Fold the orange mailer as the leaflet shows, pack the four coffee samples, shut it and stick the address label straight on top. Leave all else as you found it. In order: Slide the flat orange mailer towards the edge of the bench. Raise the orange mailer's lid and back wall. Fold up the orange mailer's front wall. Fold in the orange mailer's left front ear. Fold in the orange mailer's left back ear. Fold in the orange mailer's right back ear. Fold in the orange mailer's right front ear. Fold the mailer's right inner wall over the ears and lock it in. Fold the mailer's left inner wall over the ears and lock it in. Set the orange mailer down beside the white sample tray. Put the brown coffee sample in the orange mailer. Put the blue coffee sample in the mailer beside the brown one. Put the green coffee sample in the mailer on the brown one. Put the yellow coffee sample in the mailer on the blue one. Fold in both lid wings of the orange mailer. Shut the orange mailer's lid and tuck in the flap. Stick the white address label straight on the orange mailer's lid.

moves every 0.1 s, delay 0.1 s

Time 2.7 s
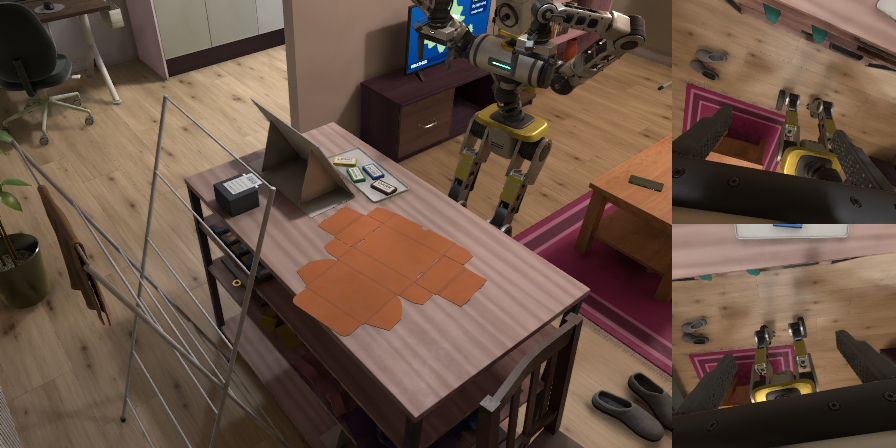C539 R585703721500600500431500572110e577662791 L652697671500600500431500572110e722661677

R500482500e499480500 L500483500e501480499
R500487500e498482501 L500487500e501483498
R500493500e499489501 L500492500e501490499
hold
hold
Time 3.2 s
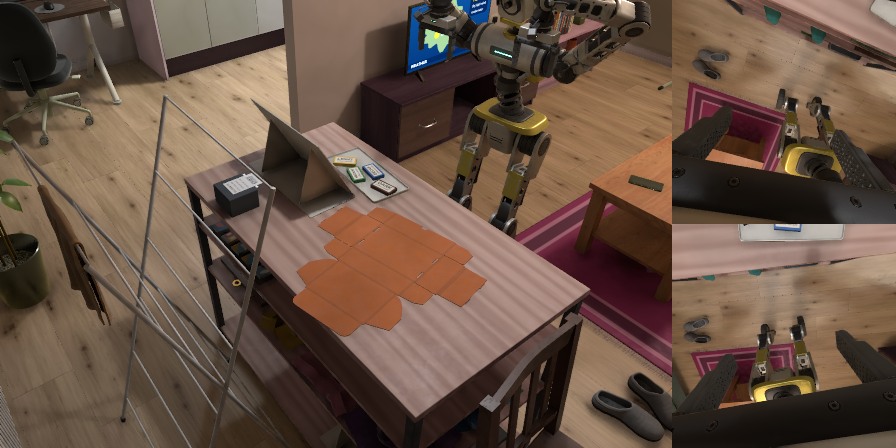C539 R585695721500600500431500572110e576652791 L652689671500600500431500572110e722651677

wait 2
R500499500
hold
R501500499500501499500
R504501497498502498500
R508502493497504495500
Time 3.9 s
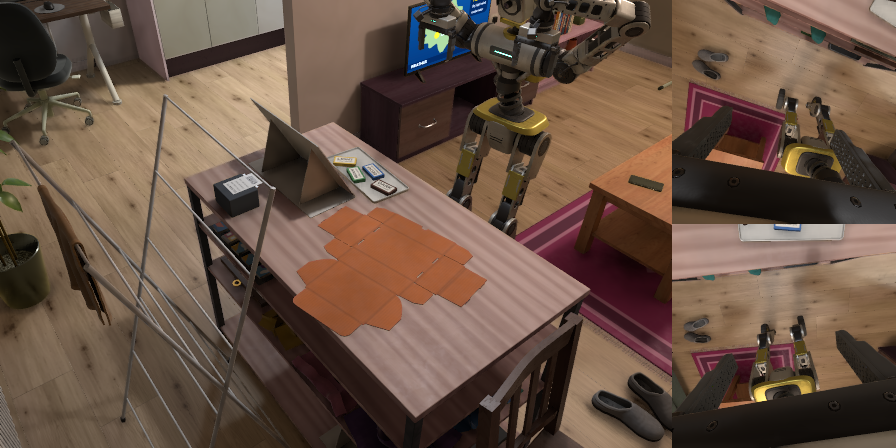C539 R585695721501600500431500572110e576653791 L652689671500600500431500572110e722652677

R512503490495506492500
R516504487494508490500
R520503485493510487500
R524501482493513484500e496504500
R527499480493516481500e496504501
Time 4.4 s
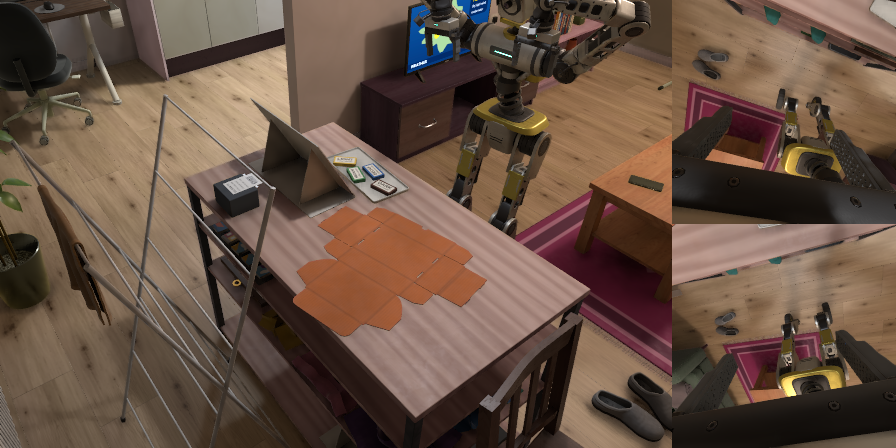C539 R593696715516598490442518580110e574655791 L652689671500600500431500572110e722651677

R530496478493518478500e493506501
R531491476494520474500e491508500
R531486475496523470500e491509500
R530481474498525466500
R526476473500527463500
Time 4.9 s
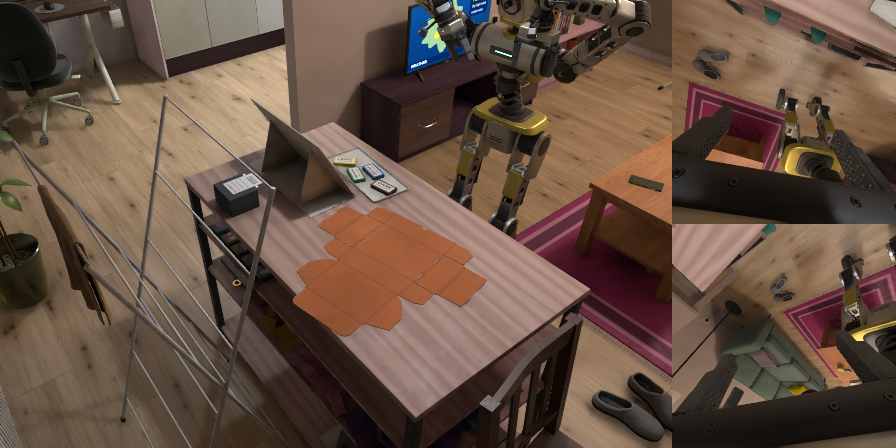C539 R610692701552578465496543590110e569659791 L652689671500600500431500572110e722651677

R520471472504529459500
R513467472507529455500
R504465472509529452500
R493466472512530450500
R482469472515529447500
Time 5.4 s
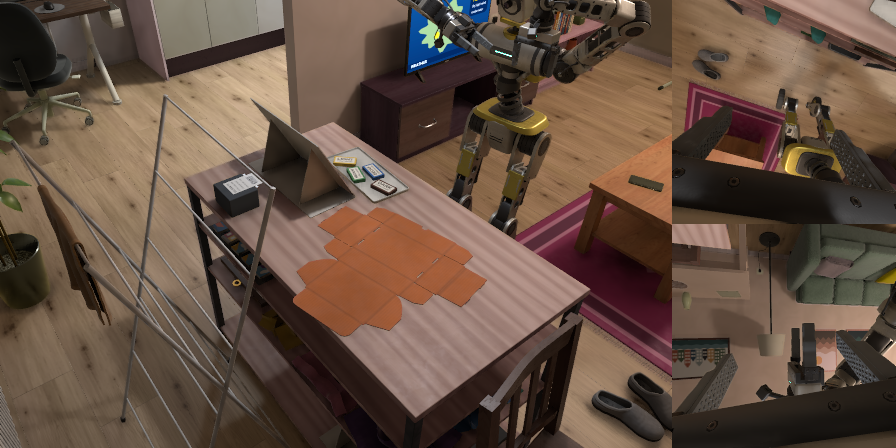C539 R618677687570536438562512578110e565665791 L652689671500600500431500572110e722651677

R471474473517528444500
R462483476519528443500
R454493479519527442500
R449505483519527441500
R445518488519527441500
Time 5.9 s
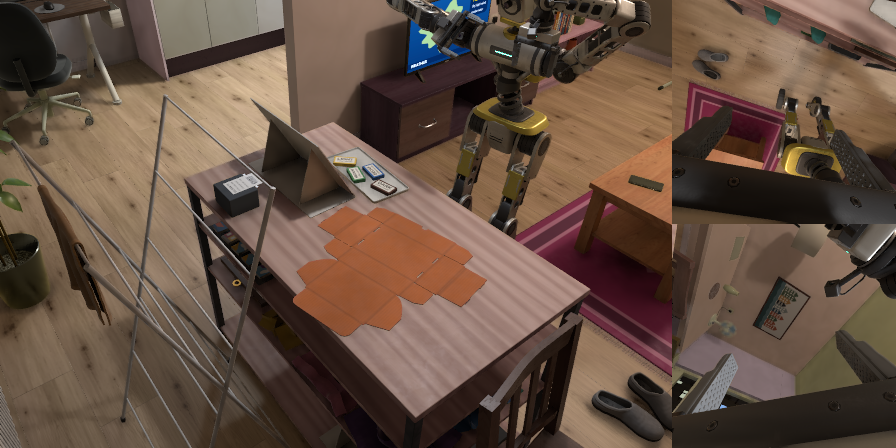C539 R601666673543498410554421528110e560672793 L652689671500600500431500572110e722651677

R445529494519527442500e492516504
R447540501519527443500e495511505
R452548508518528445500e495512505
R459556514518529449500
R467560521517530453500
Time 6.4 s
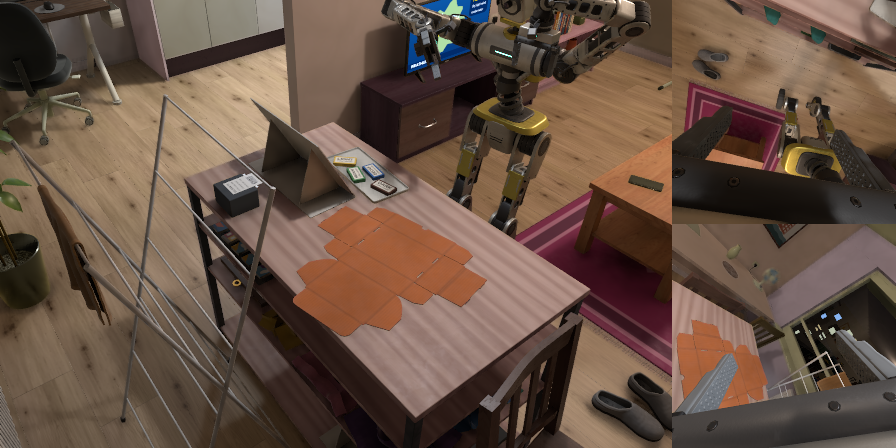C539 R573683672494513401453412491110e556681795 L652689671500600500431500572110e722651677

R475561528517530456500
R482560534517529460500
R489557537517529465500
R494553540518528469500
R499546541518527473500e497510503
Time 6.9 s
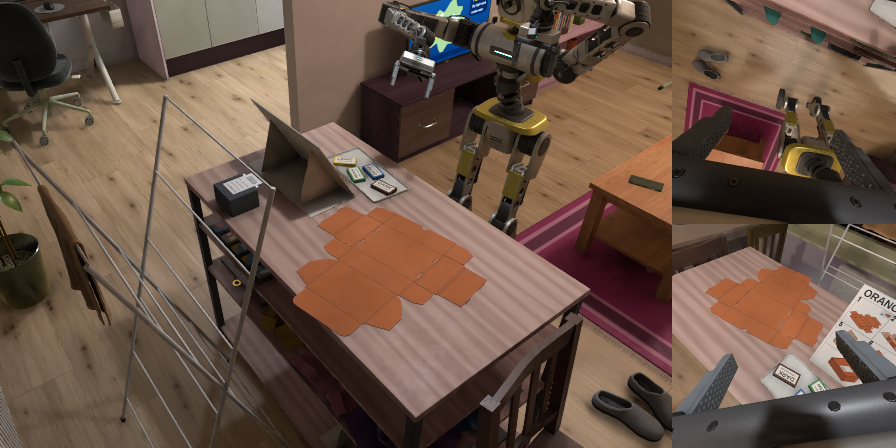C539 R560716688472558424405474515110e553688798 L652688671500600500431500572110e722651677

R504540542517525477500e497511504
R506534540516523481500e498509502
R507528538515520485500e499506502
R508522534513517488500e499505503
R507517530512515490500e499505502
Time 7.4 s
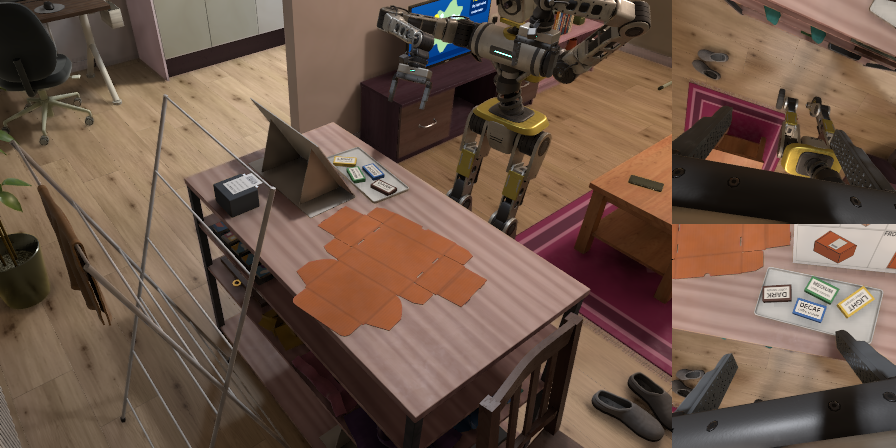C539 R562737710475588460416501554110e552693800 L652689671500600500431500572110e722651677

R506513525510512492500e499505502
R505510520508509495500e499505502
R504506515506507497500
R502503508504504498500
R501501503
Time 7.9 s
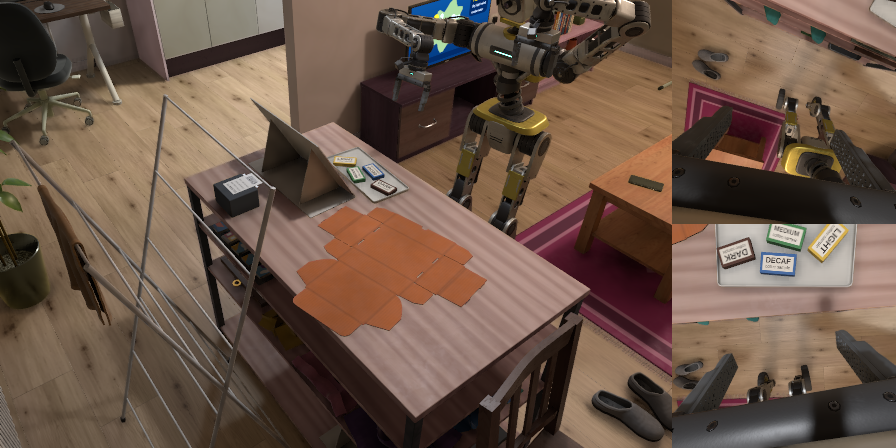C539 R565744723480596480430501571110e552696801 L652689671500600500431500572110e722651677

hold
hold
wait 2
L502500498500499501500
L505499495500497502500
L508499491500495503500
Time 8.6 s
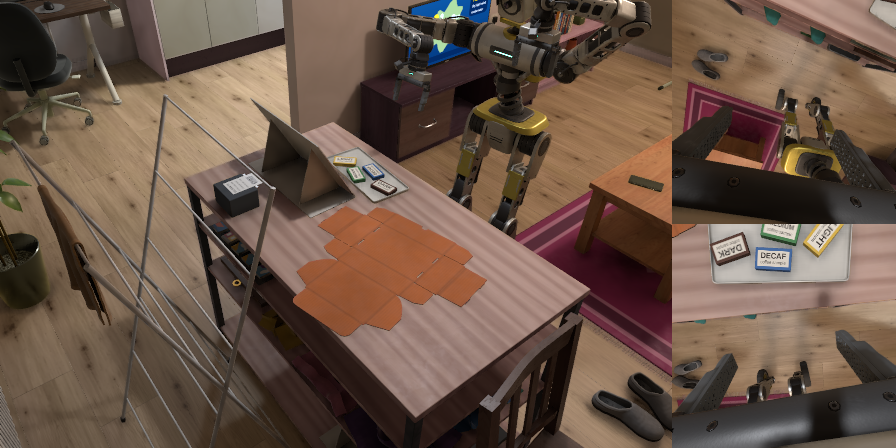C539 R565744724481596482431500572110e552696801 L653688671499600500430499571110e722652677

L511499488500493504500e514504502
L513499486500491505500e518505504
L516500484500489506500e521509502
L518501482501488507500e524513501
L520503481502487508500e525516501
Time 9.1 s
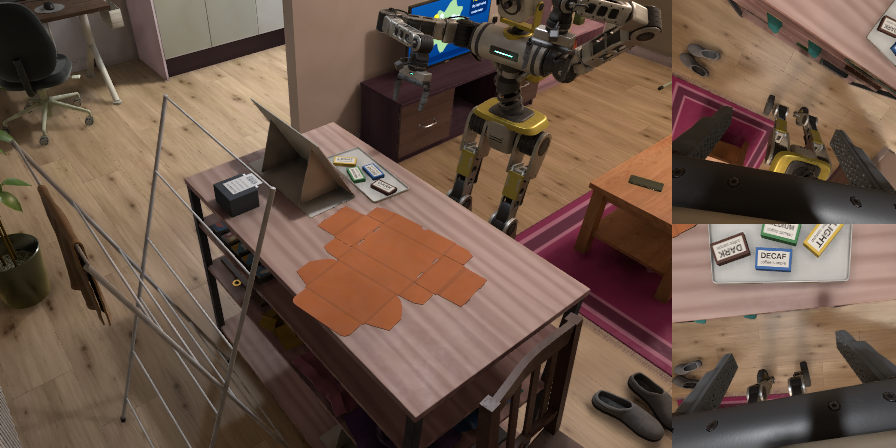C539 R565744723481596482431500572110e552696801 L661688662488599500418490557110e734657677

L521505480503487508500e527519501
R500500500 L521508480504487509500e527523499
L520511481504486510500e527527499
L518515482505486511500e526531498
L515518484507488511500e523534496
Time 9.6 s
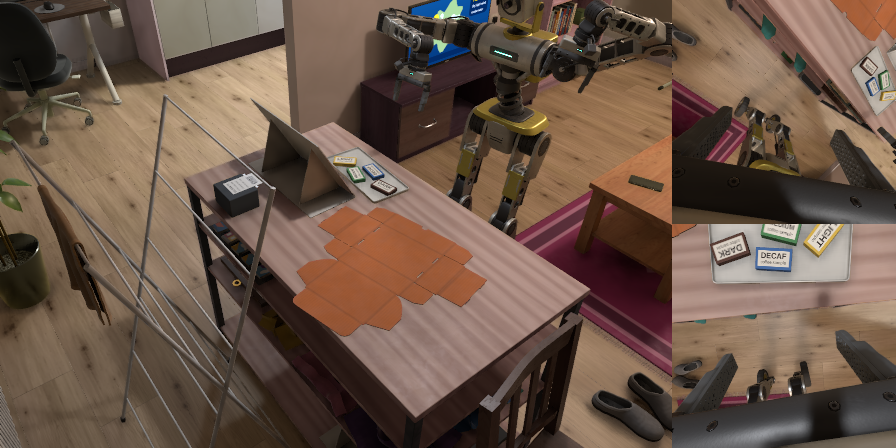C539 R566744723481596482431500572110e552696801 L671692653472596501410473535110e746667677

L509521486508490511500e518537493
L503524488509491510500e513540490
L496526492510493510500e508541488
L488527496510495510500
L480526501509497509500e496542484
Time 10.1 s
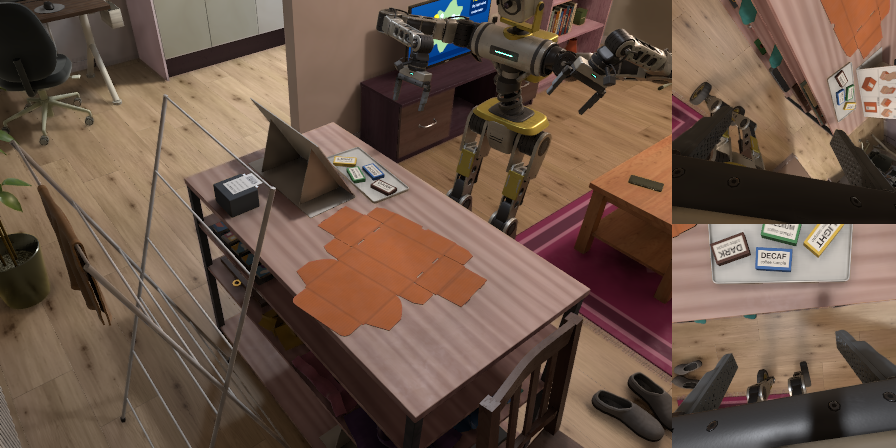C539 R566744723481596482431500572110e552696801 L673705646452587511414450514110e755688673

L472525505509500508500e489539480
L466524509508503506500e481535479
Re500499501 L462524513506505504500e475530478
L460524516504507502500e471525478
L459522518501509499500e466518478
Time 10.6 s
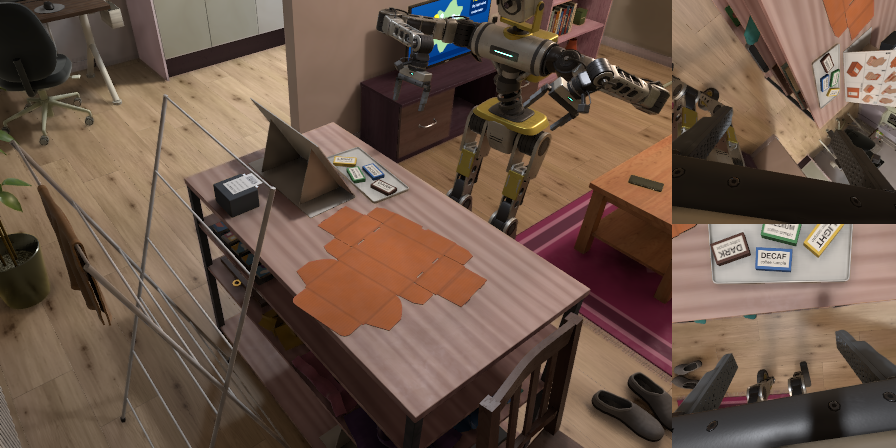C539 R566744723481596482431500572110e552696801 L653720652443578527421439510110e744711660

L461522519498510497500e464512480
L463522519495510495500e463506482
L466521519492510494500e462501484
L469520519490511494500e464497487
L472519519489511494500e463493489
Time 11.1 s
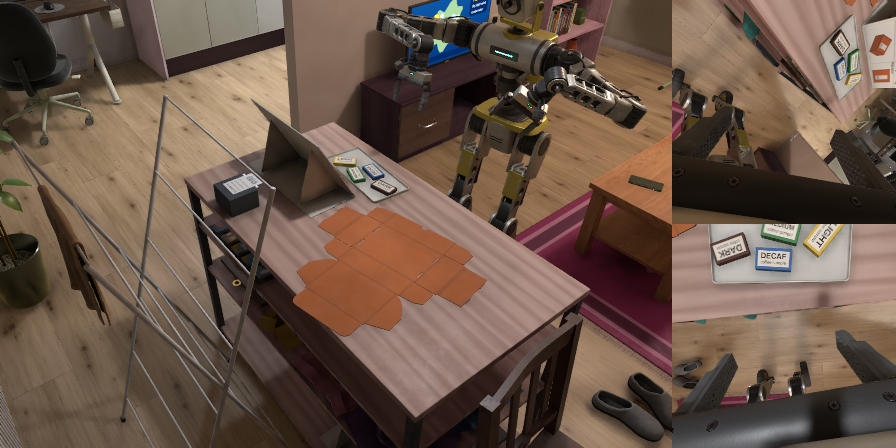C539 R566744723481596482431500572110e552696801 L635731661455585528420448529110e727714652

L475517517488511494500e466489491
L478515515486510494500e467485493
L481513512485509494500e468484496
Re500498499 L484511510486508494500e470484498
L487510507486507495500e473482500
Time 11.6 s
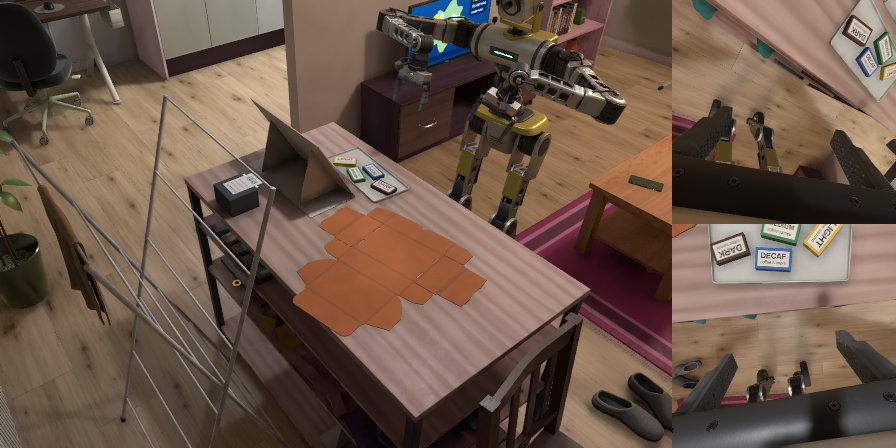C539 R565744723481596482431500572110e552695801 L621740670471595511423470557110e705706647

L489509505486507495500e477481501
L491506503487506496500e480483502
L493505501488505496500e484485502
L495504500490505497500e486486503
L496503499491504497500e488488503
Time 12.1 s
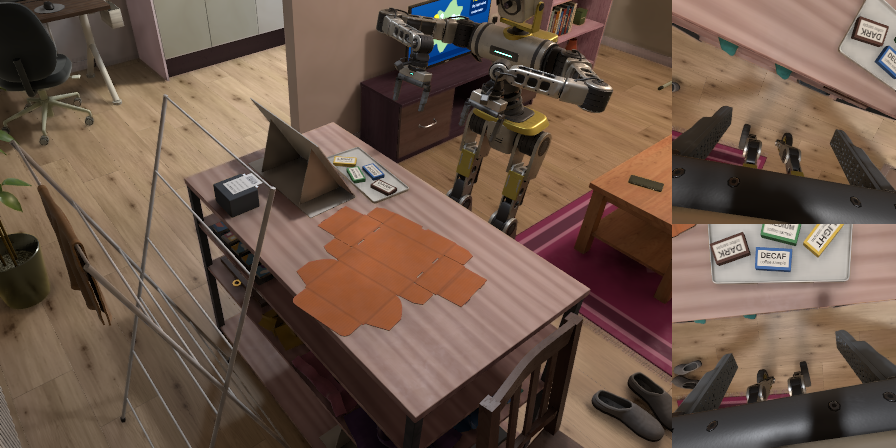C539 R566744723481596482431500572110e552696801 L617743671479597490429492570110e694697648

L497502499493503498500e490491503
L497501499495502499500
L498500499496501499500
hold
L500500500
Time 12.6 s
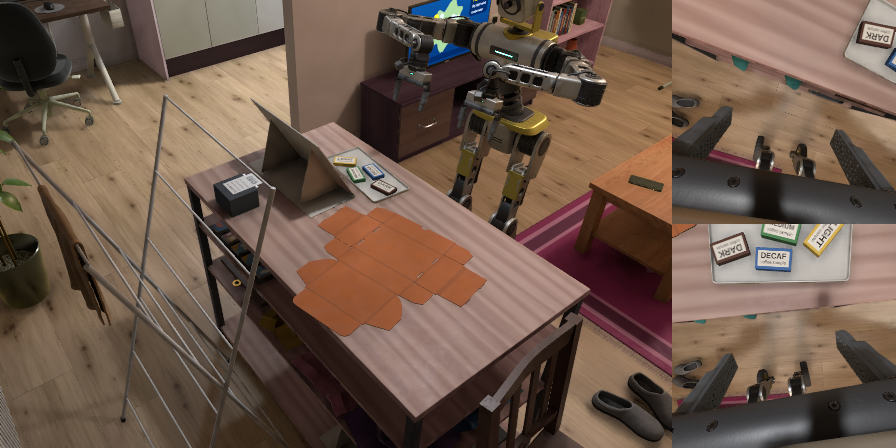C539 R566744723481596482431500572110e552696801 L615744671482597482431500572110e690694649

hold
hold
B500500502
B500500508
B500500516
B500500525
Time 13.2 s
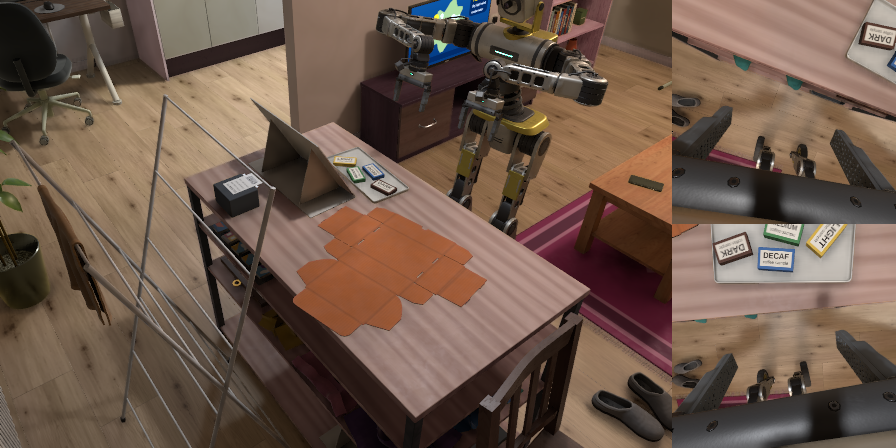C539 R566744722481596481430500571110e551696800 L617744670482597482430500571110e692694649

L501500499 B500500533
B500500540
R501500499 B500500548
B500500555
B500500561
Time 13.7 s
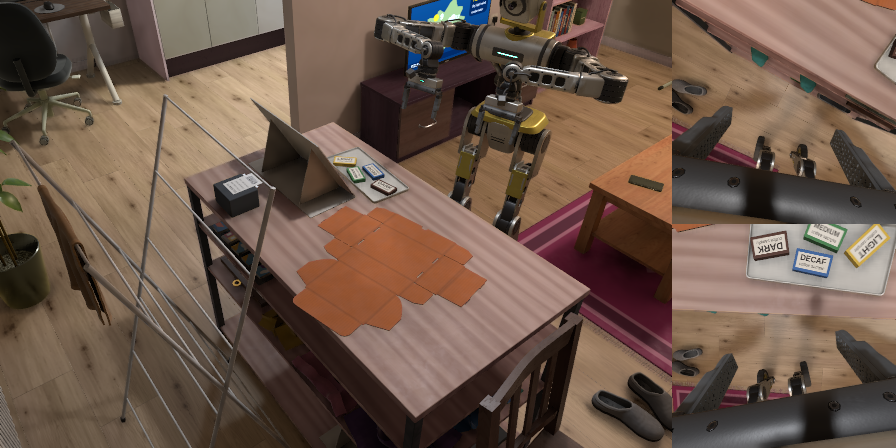C539 R576744704485596478418500558110e548696778 L635744662485597479419500558110e713695655

L501500500 B500500566
B500500571
B500500575
B500500578
B500500580
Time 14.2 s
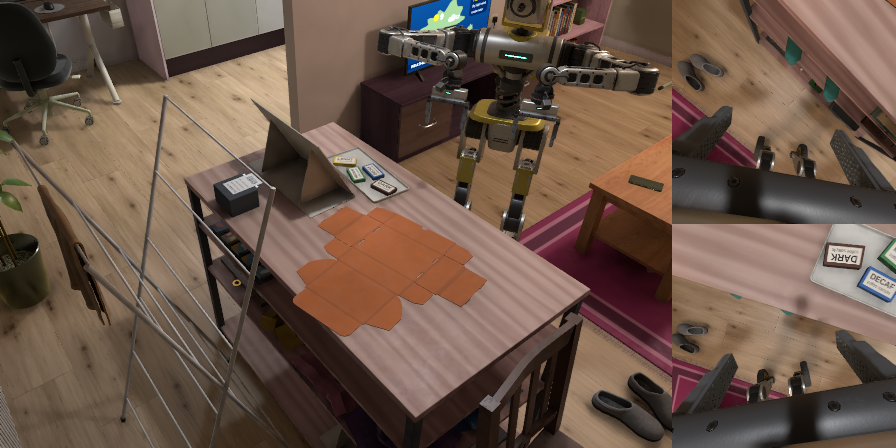C539 R595744683491597476407500536110e549696751 L663744656491597476407500537110e737695666

B500500581
B500500581
B500500581
B500500580
R501500500 B500500578
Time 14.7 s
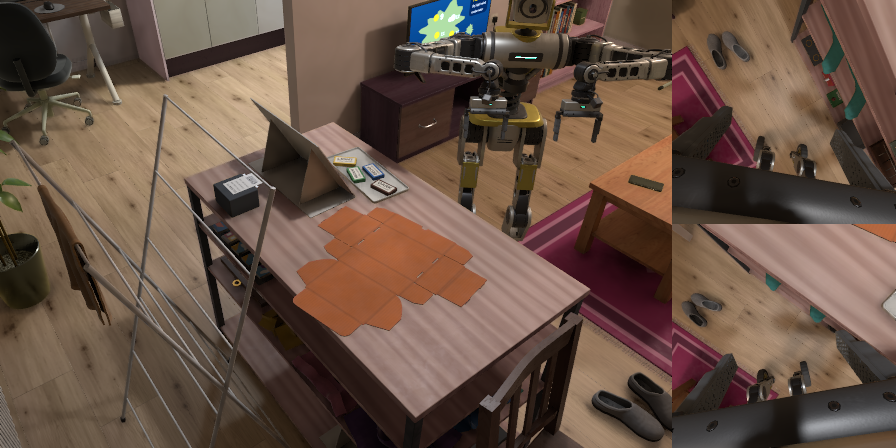C539 R626744663498597474400500506110e561696714 L698744659498597474400500506110e766695691

B500500574
R500500500 B500500570
B500500565
R499500500 B500500560
B500500554
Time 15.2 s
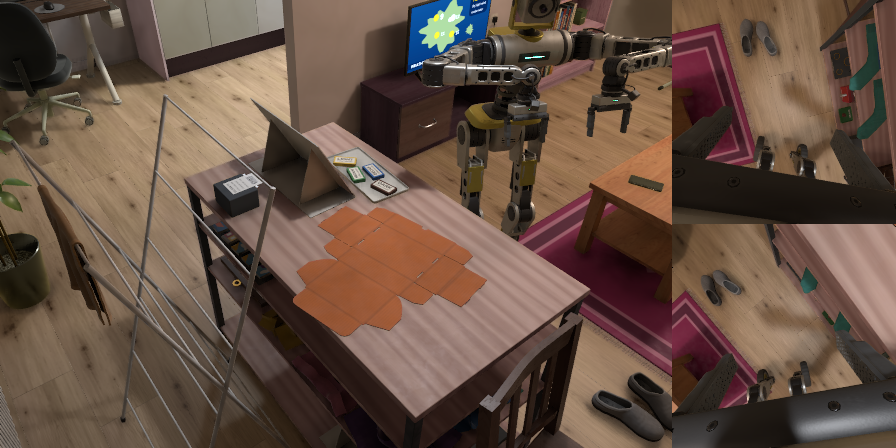C539 R659744654506597474403500477110e585696682 L729744671506597475403500477110e786695724

B500500547
B500500539
R499500500 L499500499 B500500532
B500500524
B500500515
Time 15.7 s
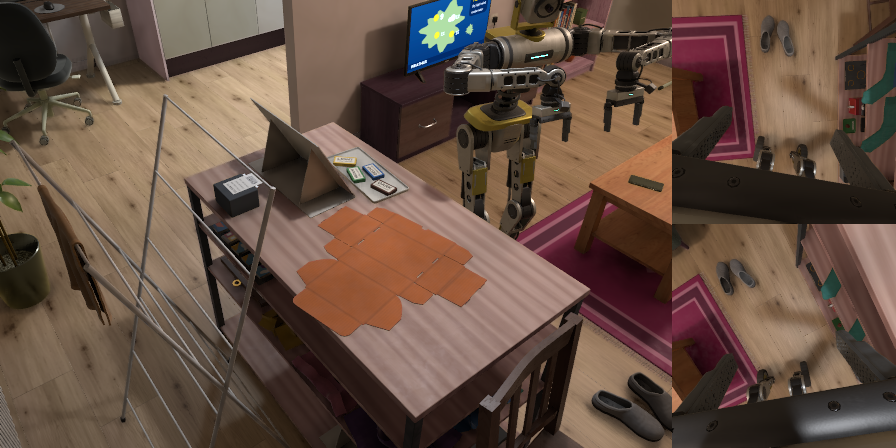C539 R675744653509596475407500464110e596696671 L742744679509597476407500464110e791695739

R499500500 B500500507
L499500500 B504500501
B511500499
B521500500
B530500501
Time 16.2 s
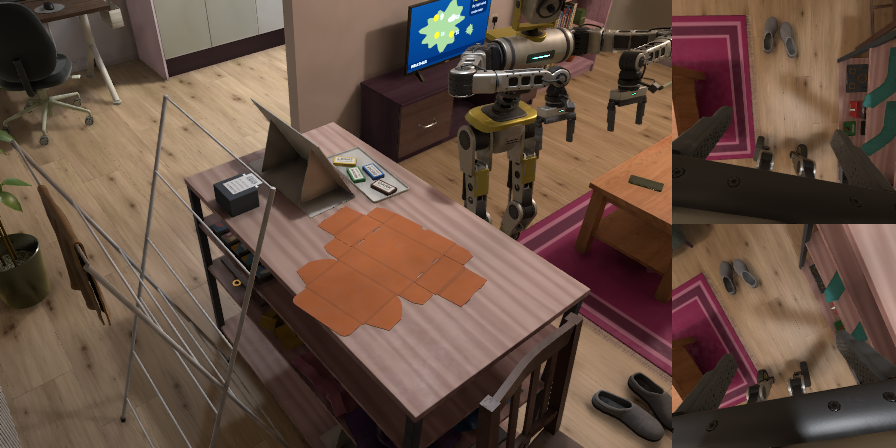C539 R677744651510596475407500462110e600696667 L745744678510597476407500463110e793695740

B539500500
B547500500
B553500500
B559500500
B563500500
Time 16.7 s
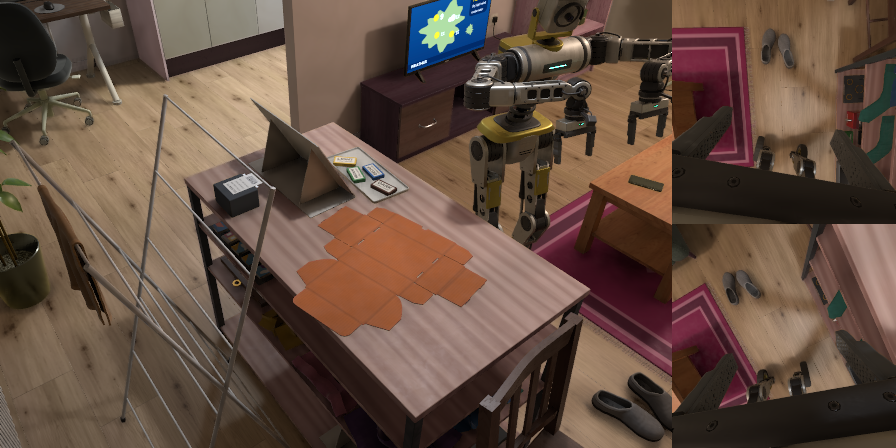C539 R688744625510596476407500462110e611696641 L755744652510597476407500463110e803695713

B566500500
B567500500
B568500500
B567500500
B565500500
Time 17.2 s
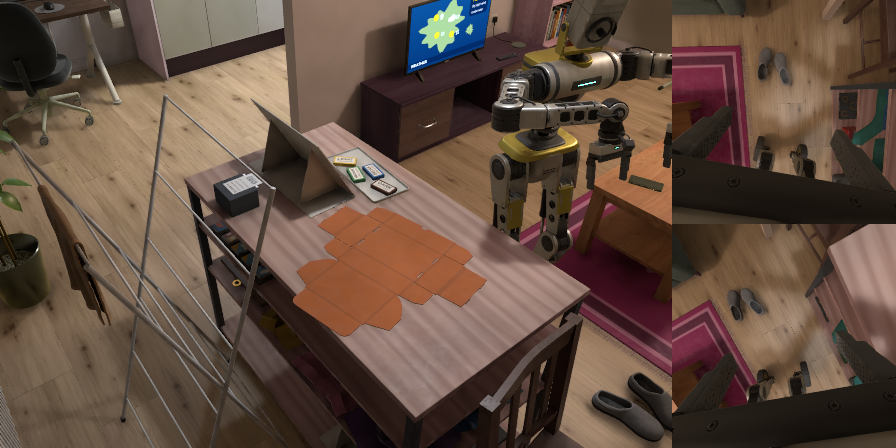C539 R701744594510596476407500462110e622696613 L768744621510597476407500463110e815695686

B561500500
B557500500
B551500501
B543500501
B535500500
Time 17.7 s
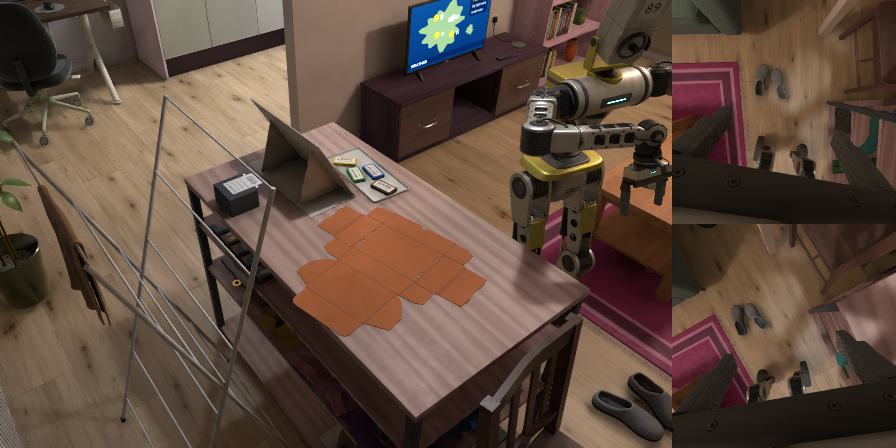C539 R714744563510597476407500462110e636696578 L781744590510597476407500462110e829695652

B527500499
B518500500
B508500500
B502500498
B500500491
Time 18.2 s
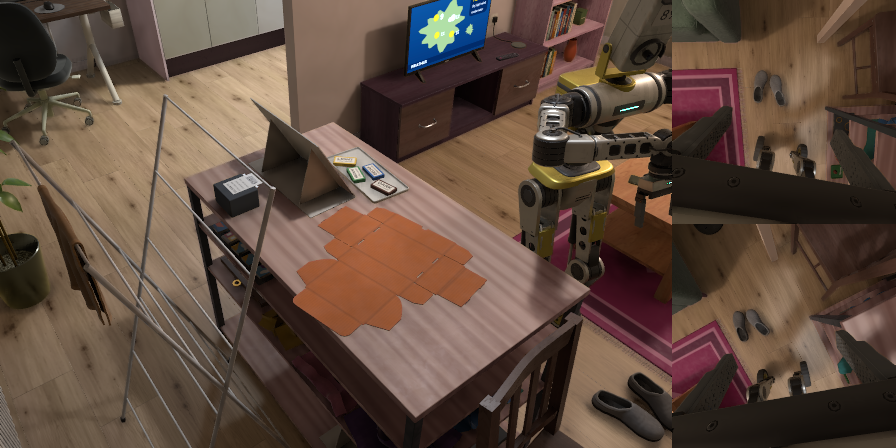C539 R717744555510597476407500462110e639696571 L784744582510597476407500463110e832695643

B500500483
B500500475
R499500500500501500500 B500500468
L499500500 B500500461
B500500453
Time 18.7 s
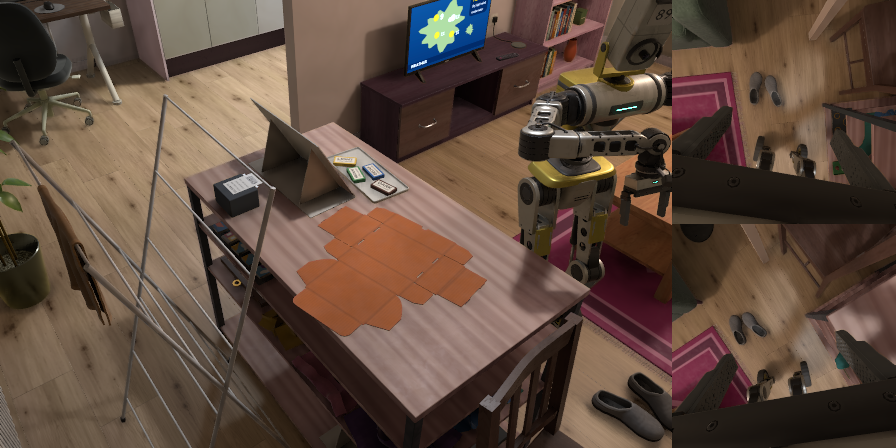C539 R704744556507596475404500473110e629696579 L774744575507597475404500472110e828695631

B500500447
R499500500 B500500441
B500500436
L499500500 B500500431
B500500427
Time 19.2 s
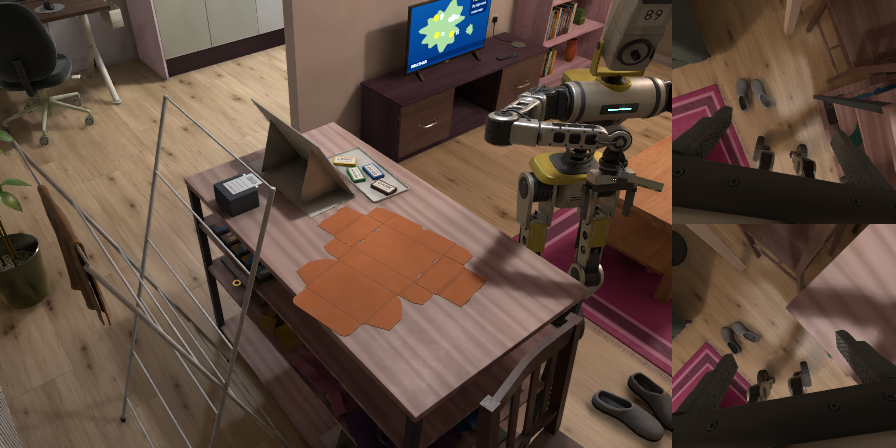C539 R680744560502596474400500493110e613696596 L753744565502597474400500493110e819695611

B500500424
B500500421
B500500419
B500500418
B500500417
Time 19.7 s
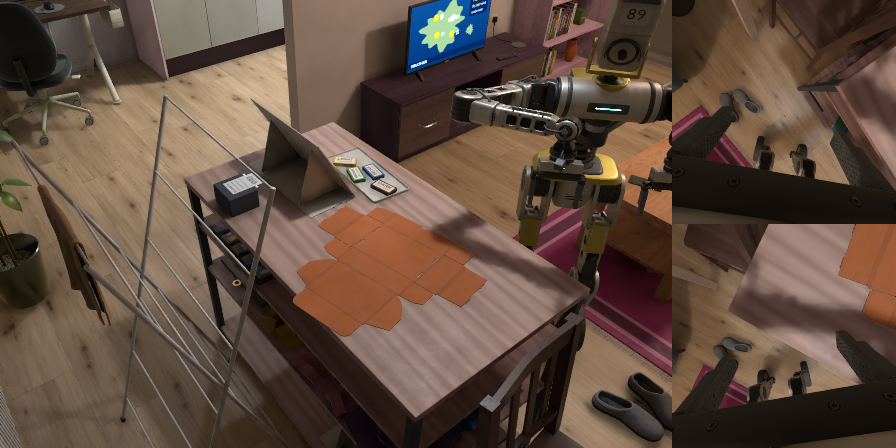C539 R646744576493596475403500526110e593696635 L715744558494597475403500525110e791695578

B500500418
B500500419
B500500421
B500500424
B500500428
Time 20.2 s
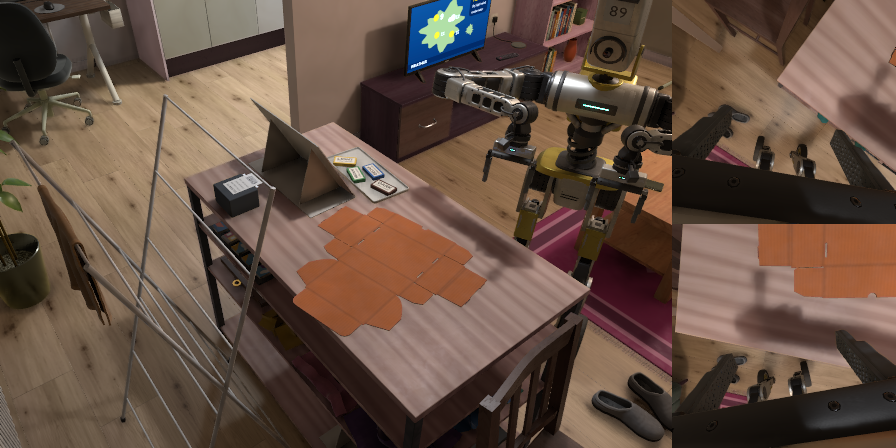C539 R620744601486596478416500554110e587696673 L681744562487597478416500554110e759695558

B500500432
B500501436
B500501442
B500500448
B500499455
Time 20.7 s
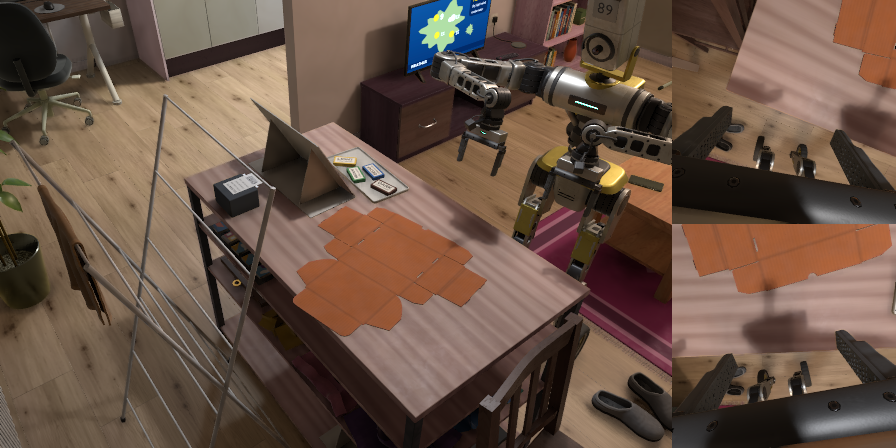C539 R606744625481596482431500572110e591696702 L656744572482597482430500572110e731695551

B500500461
L500500499 B500500469
B500500476
R500500499 L501500499 B500500484
R500500499 B500500492
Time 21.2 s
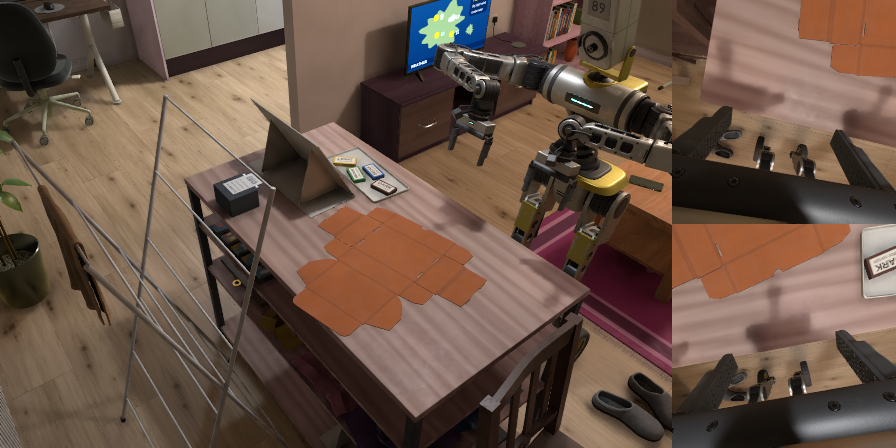C539 R601744637479596484439500579110e595696715 L645744579480597484439500579110e718695549

hold
hold
hold
hold
R485508492501493505460 L485508496495507500460
R469517483503486510460 L468517491490514500460
